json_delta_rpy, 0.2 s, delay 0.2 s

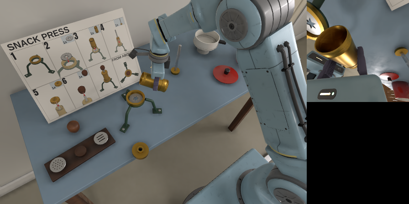R 581 48 108, -9 13 -99, 80 -57 -15, 49. Camera 171 380 678, 46 -37 -81, -58 -82 5

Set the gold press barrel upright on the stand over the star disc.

{"arm": {"position": {"x": 0.6, "y": 11.8, "z": 14.7}, "rotation": {"roll": 8.7, "pitch": -7.4, "yaw": 0.1}, "grip": 0.55}}
